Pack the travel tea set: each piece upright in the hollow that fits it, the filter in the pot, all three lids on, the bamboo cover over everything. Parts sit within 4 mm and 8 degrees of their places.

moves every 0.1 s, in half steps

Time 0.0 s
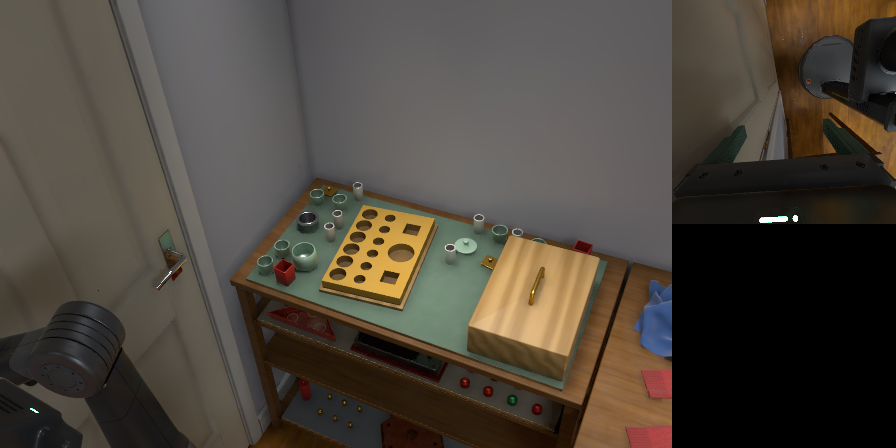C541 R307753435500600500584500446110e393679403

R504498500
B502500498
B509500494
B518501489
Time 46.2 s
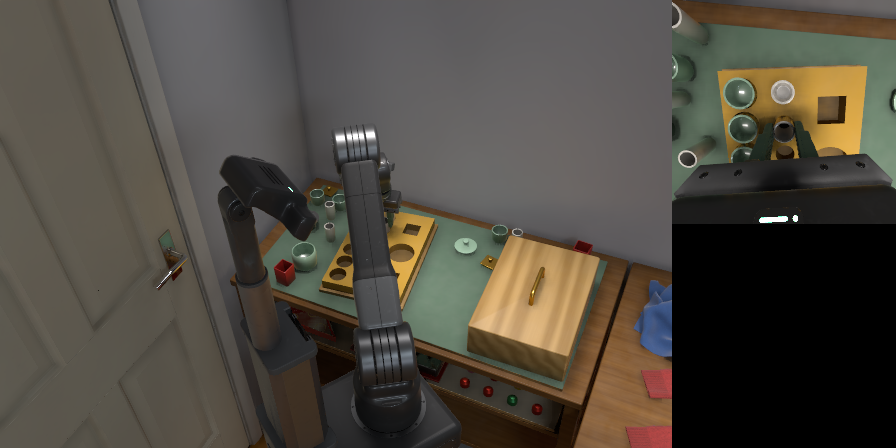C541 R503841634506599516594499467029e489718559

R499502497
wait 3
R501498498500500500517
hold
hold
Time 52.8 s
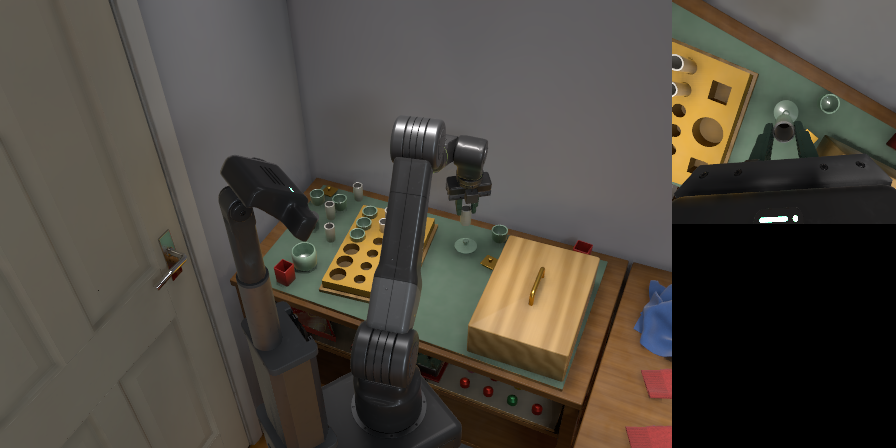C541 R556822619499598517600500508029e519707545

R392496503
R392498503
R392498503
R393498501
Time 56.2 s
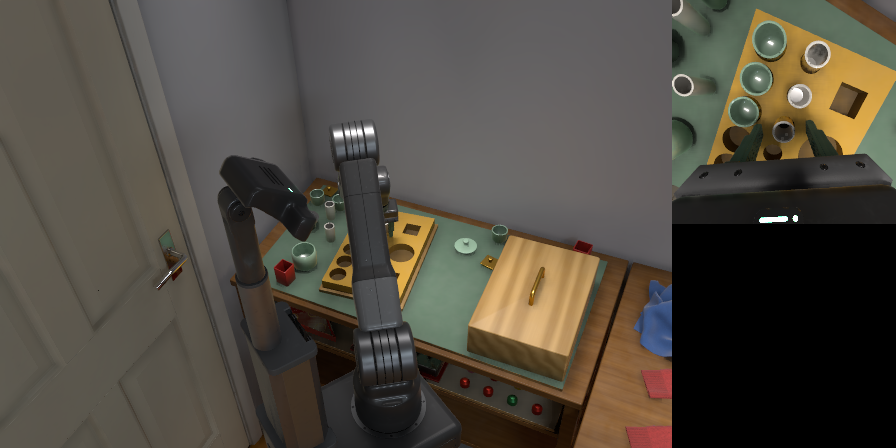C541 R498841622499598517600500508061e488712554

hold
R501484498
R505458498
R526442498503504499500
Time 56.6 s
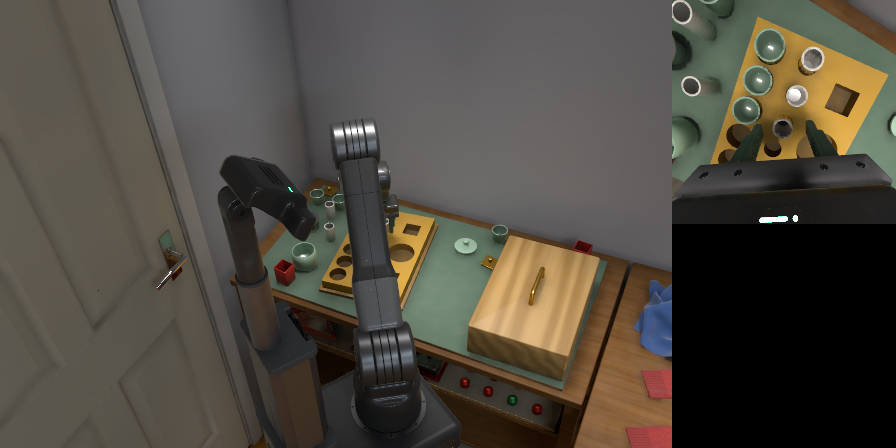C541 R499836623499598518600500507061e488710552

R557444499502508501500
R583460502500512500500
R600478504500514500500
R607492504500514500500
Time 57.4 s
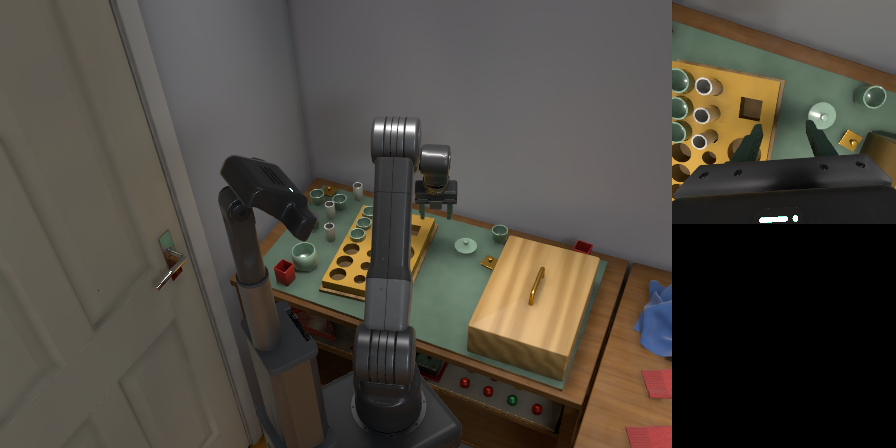C541 R539828624502598518599501488061e510709550

R610500503499514497500
R610498503500516500500
R608498502500516500500
R608502502501516498500
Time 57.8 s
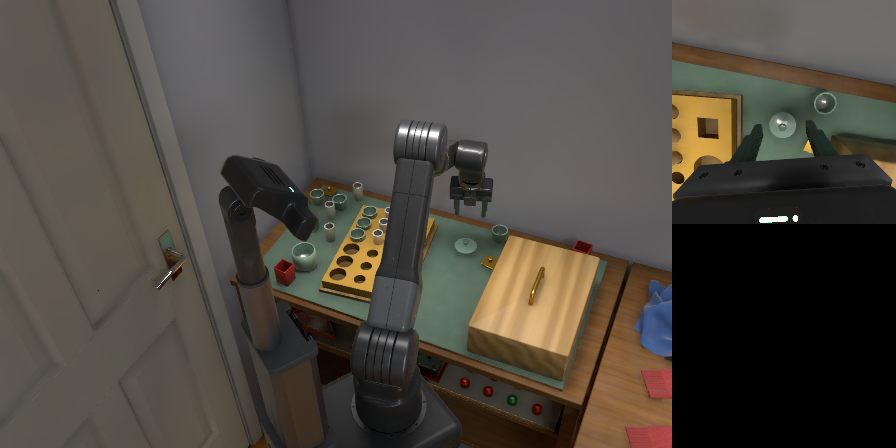C541 R566829625504598517597500475061e522714552

R606514503501514498500
R590530501500512500500
R566550499500510500500
R539552499
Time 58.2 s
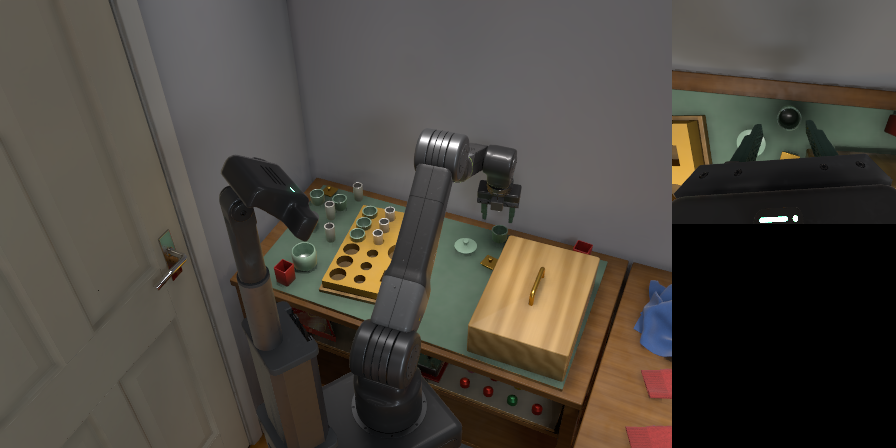C541 R582836625505598517595501468061e533724555

R517540498501502498500
R503522499
R498512499
R499506497
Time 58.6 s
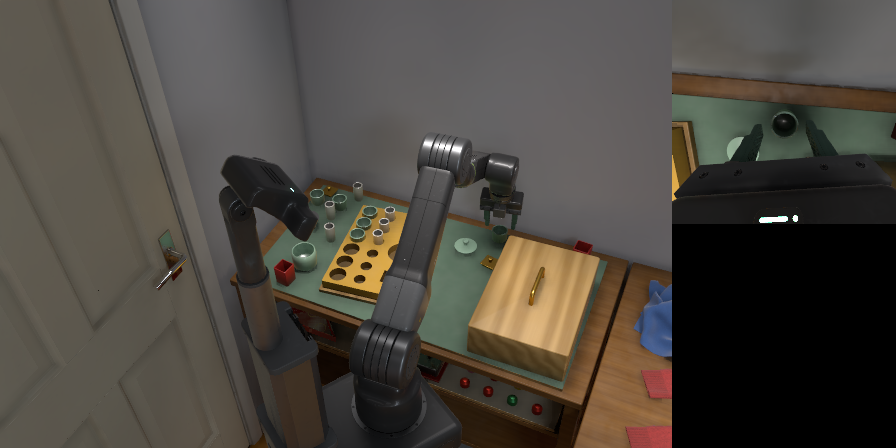C541 R585842625506598517594500467061e535728557

hold
hold
hold
R498514499
R499530497
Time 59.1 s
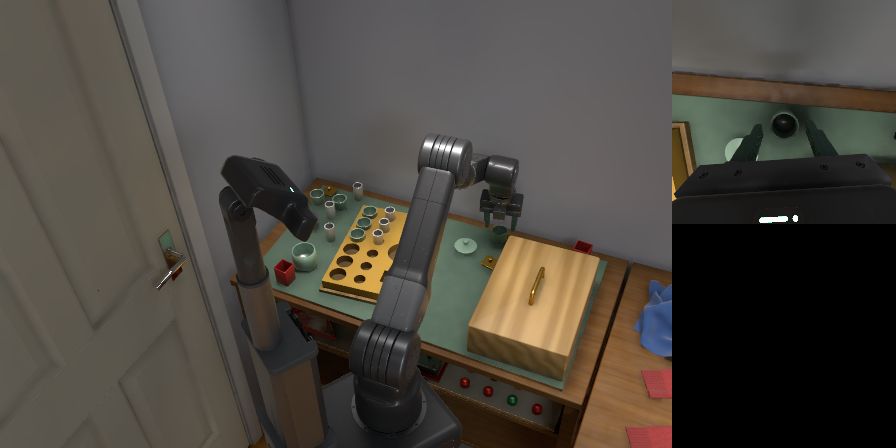C541 R585845625506598517594500467061e536729558

R501528498
R499516497
R499506497
hold
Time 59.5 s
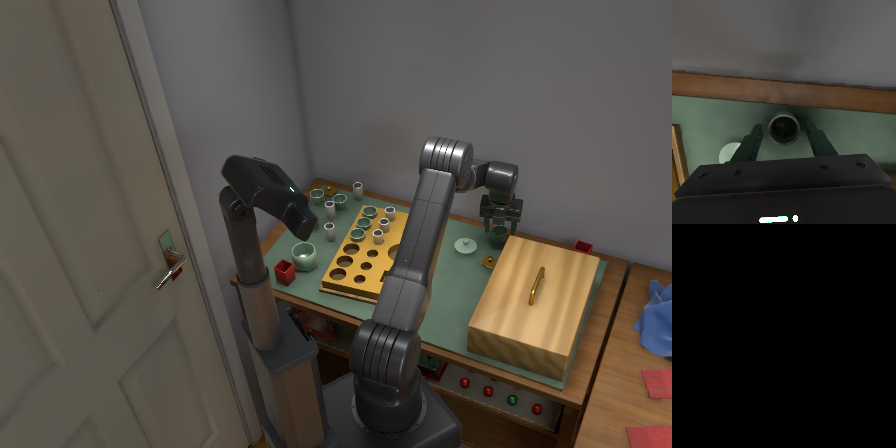C541 R585848625506598517594500467061e536731559

hold
hold
R498498499500500500476
hold
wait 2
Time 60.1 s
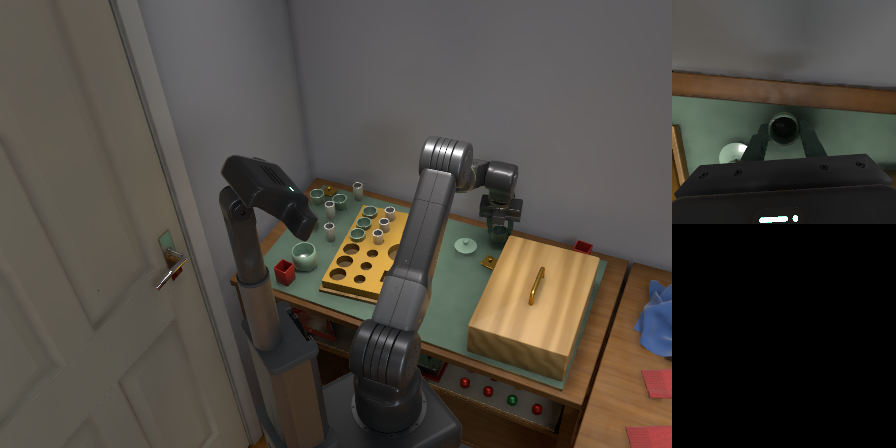C541 R585849625506598517594500467043e536732559

hold
hold
R499480497500500500493
R497452496500500500504
R482426495
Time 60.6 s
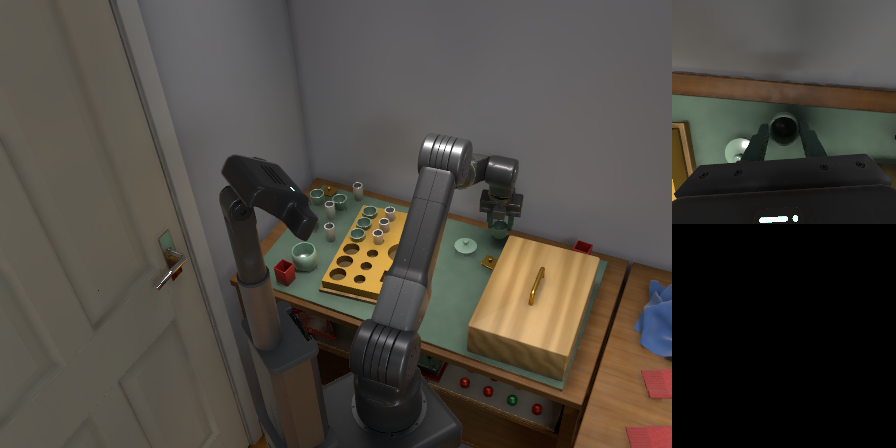C541 R584842625506598517594500467043e536729558

R458416493500498500500
R432422491500496500500
R410444490500496500500
R395466488500494500500
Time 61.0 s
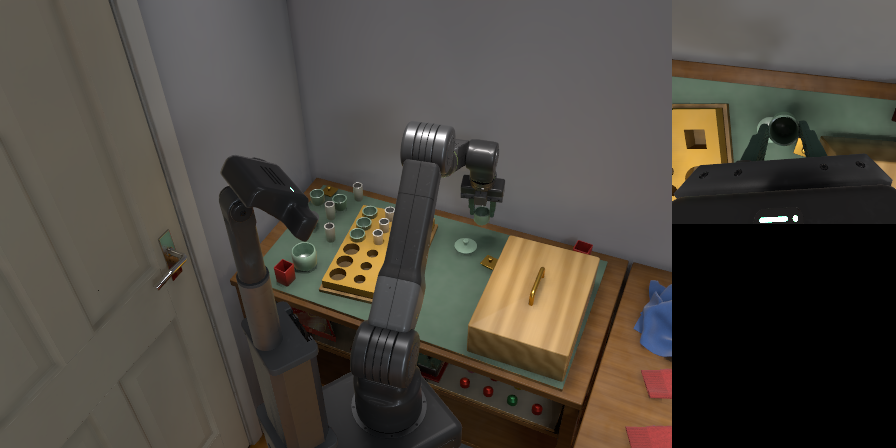C541 R571829624506598517595500469043e526716552

R389484487500494500500
R387492486500494500500
R387496486499494502500
R389498487499494502500
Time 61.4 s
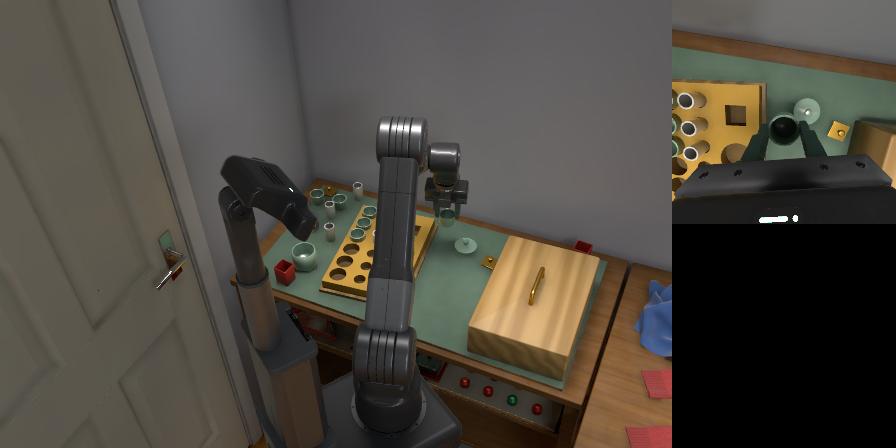C541 R544827622505598517596500474043e513708549

R387498486500492500500
R387498486502492501500
R387498486502494501500
R389498487499494502500
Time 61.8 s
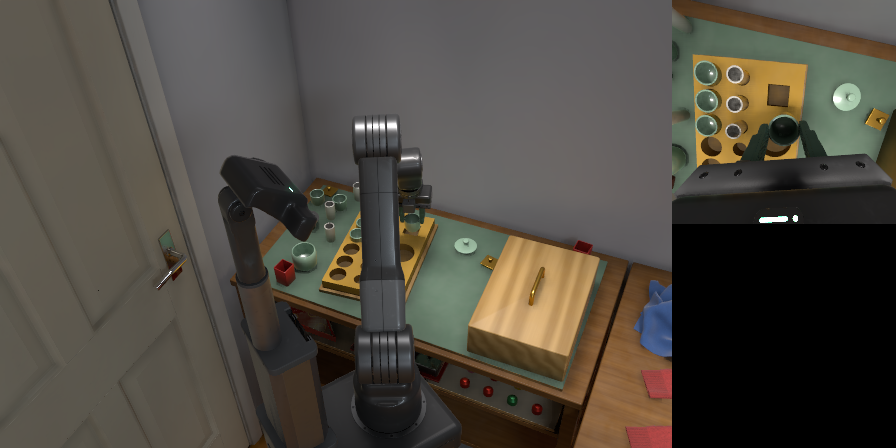C541 R519827620504598518598499479043e500704546

R387498486499494502500
R387498486500494500500
R387498486500494500500
R392500489500494500500
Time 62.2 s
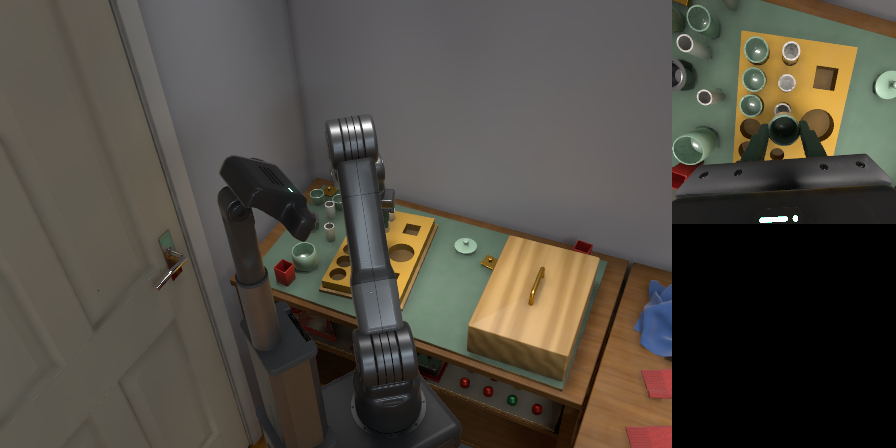C541 R495827618504598518599499483043e487702543

R401502490499494502500
R421502491499494502500
R449502493
R472504496502498501500
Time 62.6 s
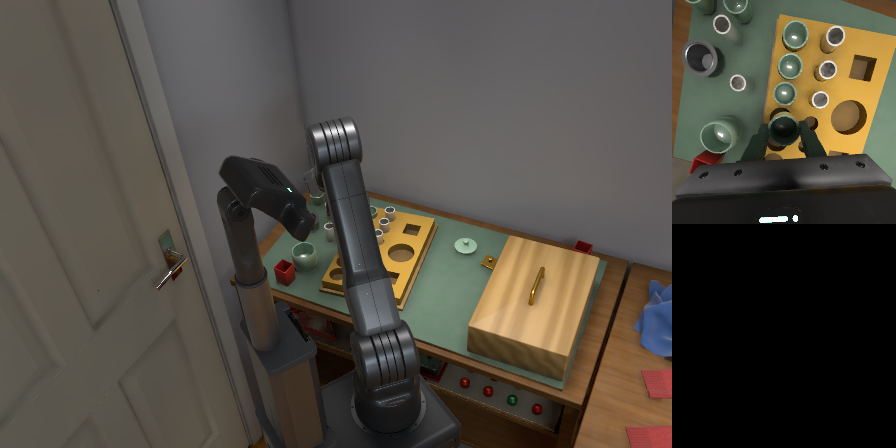C541 R480827616503598517599499486043e478703542

R486504497
R495502497
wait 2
R501498498
hold
R500508500
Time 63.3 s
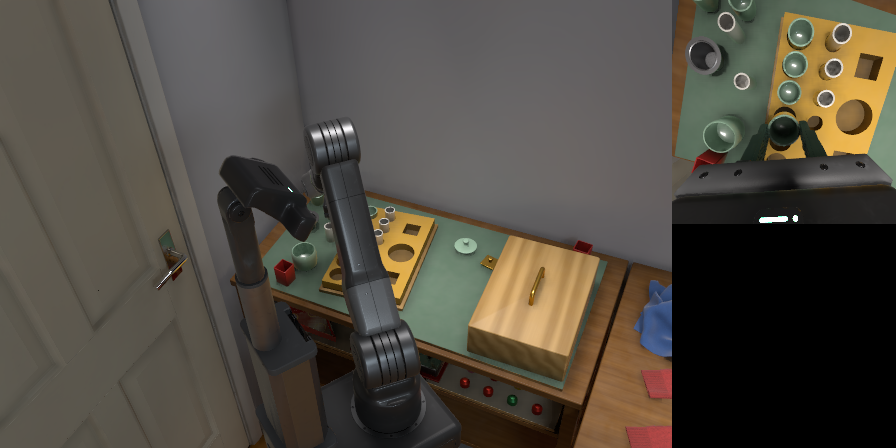C541 R478828616503598518599500487043e477703542

R500526500
R500538500
R501542498
R501536498
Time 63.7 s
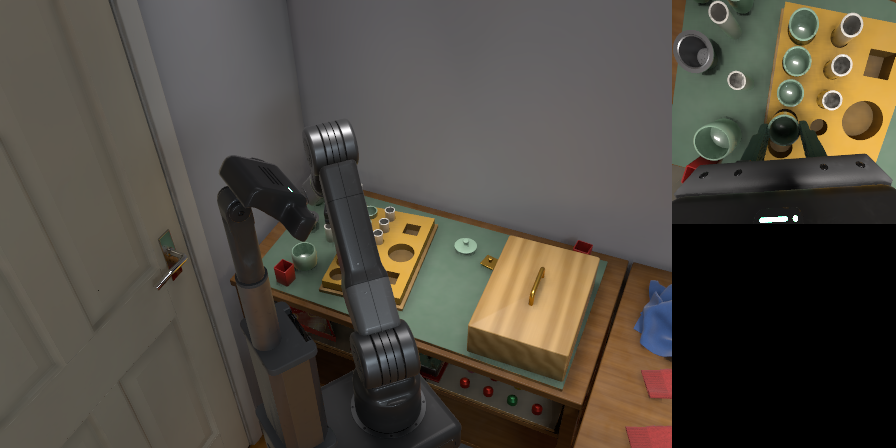C541 R478835617503598518599500487043e476707546

R501528498
R501522498
R501526498
R501526498
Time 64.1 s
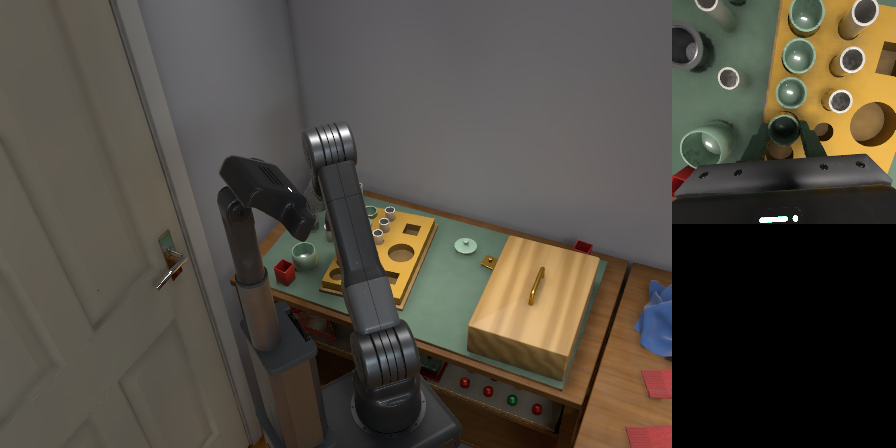C541 R478841617503598518599500487043e475710550

R501518498
R502508496
hold
R501498498
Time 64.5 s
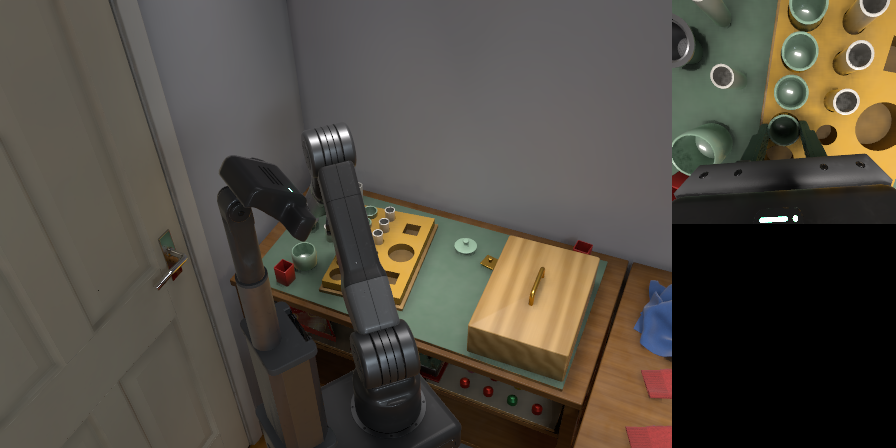C541 R478844616503598518599500487043e475712551

hold
hold
R501498498500500500515
hold
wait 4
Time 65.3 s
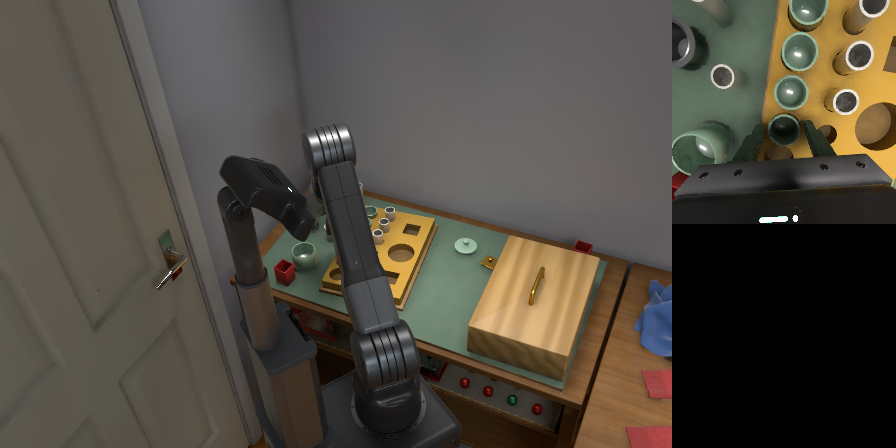C541 R478844616503598518599500487058e475712551

R501484498
R505458498
R523436495500502500500
R549426493500504500500
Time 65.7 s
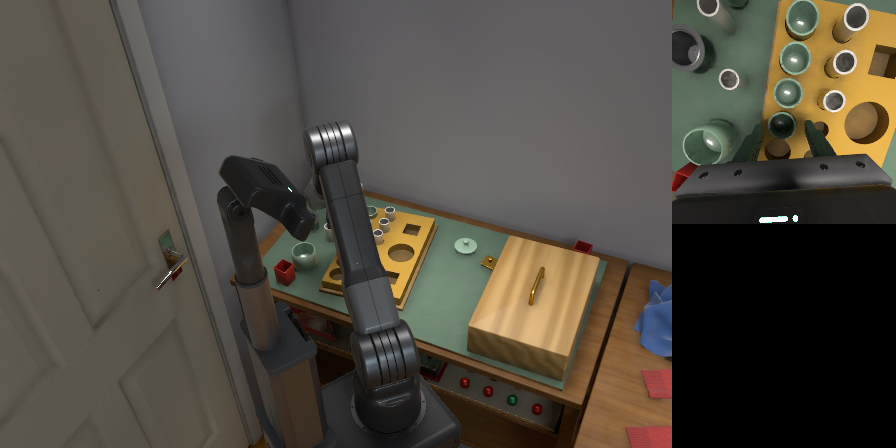C541 R479839616503598518599500487058e477707547

R575434491500506500500
R594454490500508500500
R604474488500510500500
R607488487500510500500
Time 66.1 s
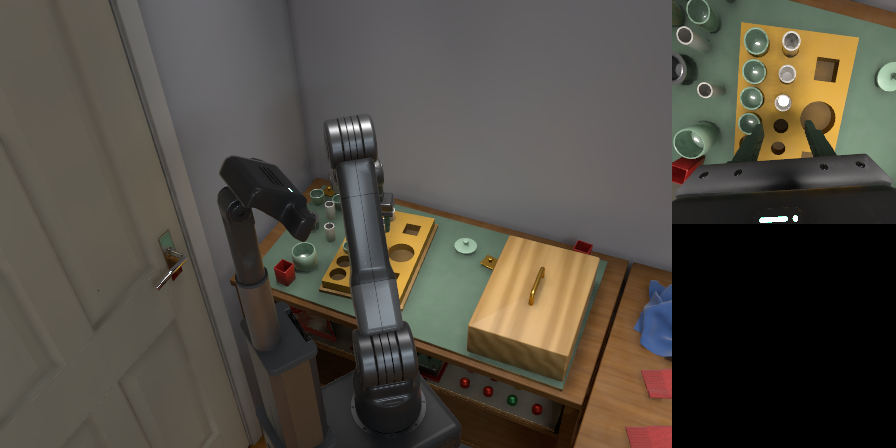C541 R499826614504598518598500481058e488700541

R610494487500510500500
R610498487500510500500
R608498486500508500500
R608500486501508498500
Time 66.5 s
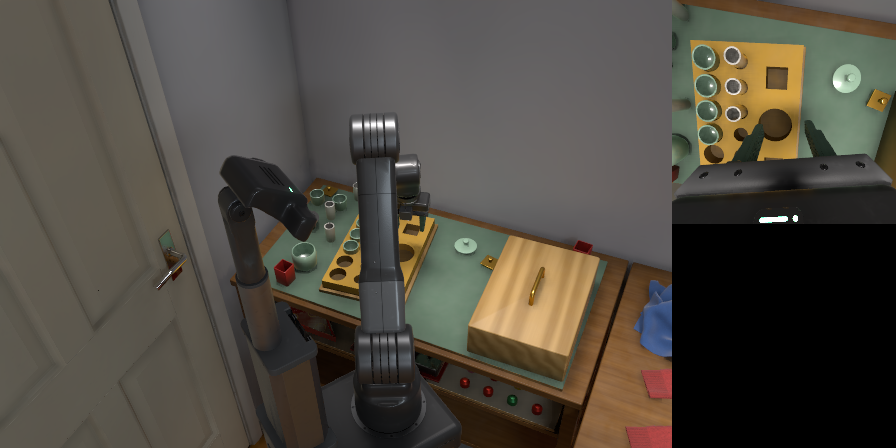C541 R520826611504598518597501474058e500700541

R608498486499510497500
R608498486498510499500
R608498486500510500500
R608498486501510498500
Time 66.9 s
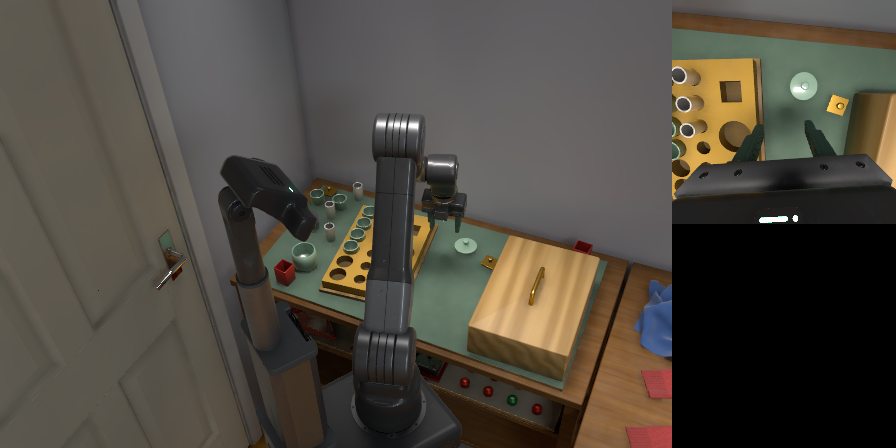C541 R546826608505598517594500467058e512702541

R608498486501510498500
R607498487500510500500
R607498487500510500500
R608500486501508498500
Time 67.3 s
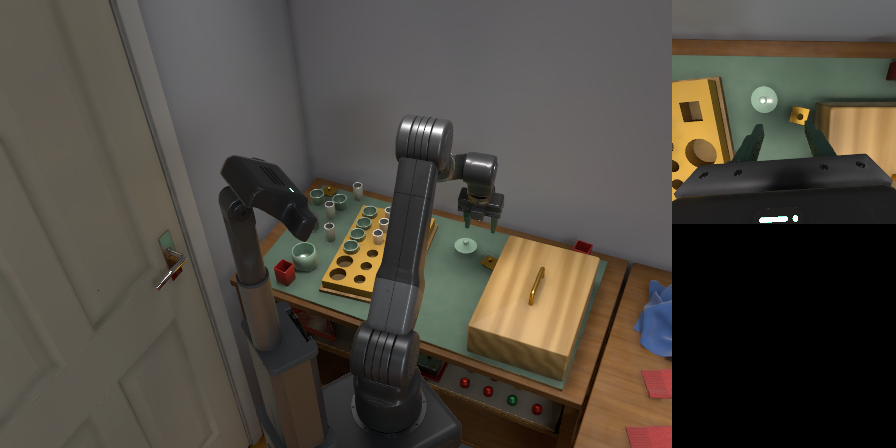C541 R570826605506598516592501460058e525705541

R608498486501508498500
R606498485500510500500
R608498486500510500500
R608498486501510498500
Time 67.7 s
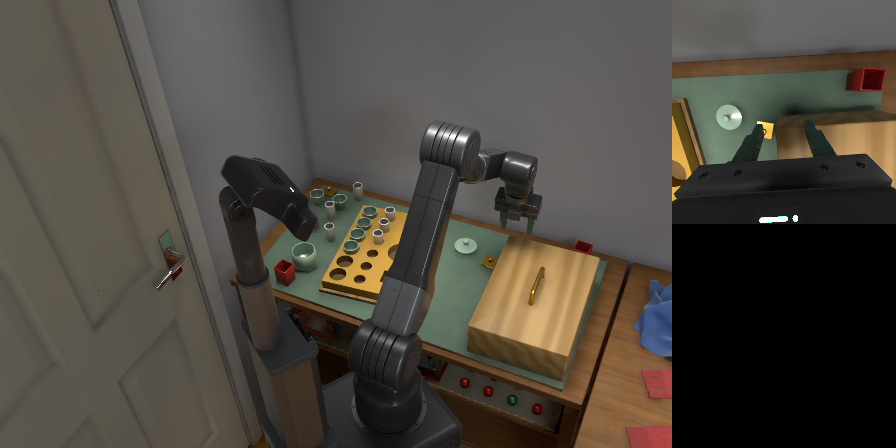C541 R593826602507598516589501454058e537711541

R608498486501510498500
R606500485501510498500
R605506486500510500500
R605512486500508500500
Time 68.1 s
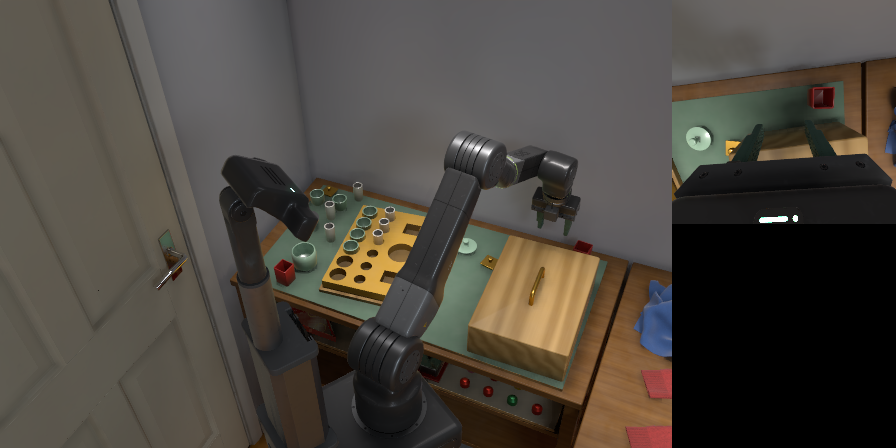C541 R614826600509598516586501448058e550719541

R596526486498508499500
R577540487499508497500
R552542492
R525530495
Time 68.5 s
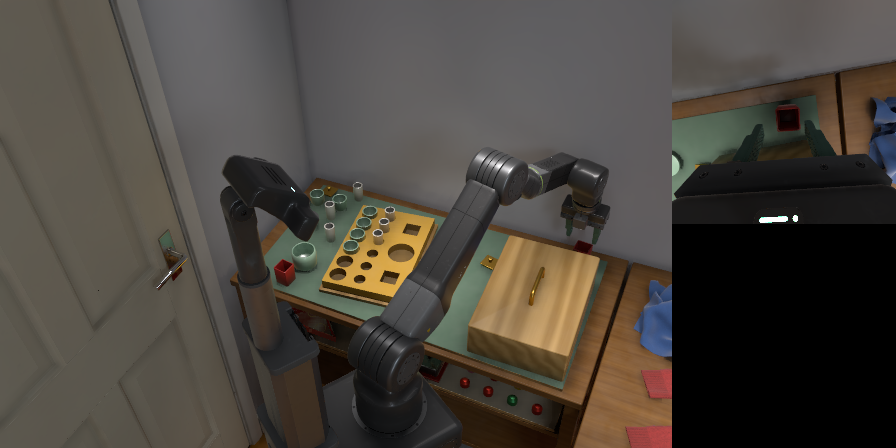C541 R634834597510598514583500444058e561732542

R508520498
R501512498
R501506498
hold
